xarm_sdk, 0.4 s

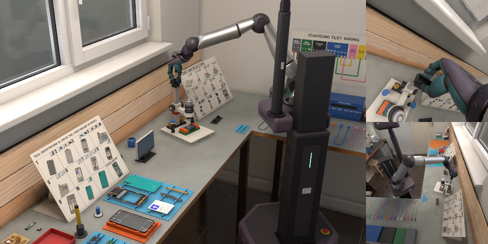R 352 572 291, 0 1 -100, 82 58 1, 19, tips 14 28 124, 24 63 125, 7 62 126, -10 42 56, -22 41 51. Base. Camera -1840 908 1053, 90 -15 -42, -17 -98 -1
arm.set_servo_cartesian([351.6, 572.5, 291.3, 179.6, -0.3, 125.2])
arm.set_gripper_position(169)
arm.move_thumb(14.4, 28.4, 124.0)
arm.move_index(23.6, 62.6, 125.3)
arm.move_middle(6.7, 62.4, 125.8)
arm.move_ring(-10.4, 42.2, 56.2)
arm.move_little(-21.8, 41.4, 50.8)
base.move(0.0, 0.0, 0.0)

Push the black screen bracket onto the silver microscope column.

arm.set_servo_cartesian([349.3, 572.2, 289.5, 178.7, 0.8, 126.2])
arm.set_gripper_position(39)
arm.move_thumb(17.5, 56.1, 113.5)
arm.move_index(21.6, 49.4, 120.3)
arm.move_middle(5.3, 49.0, 119.1)
arm.move_ring(-10.6, 42.4, 56.0)
arm.move_little(-21.4, 41.3, 50.7)
base.move(0.0, -0.1, 0.0)
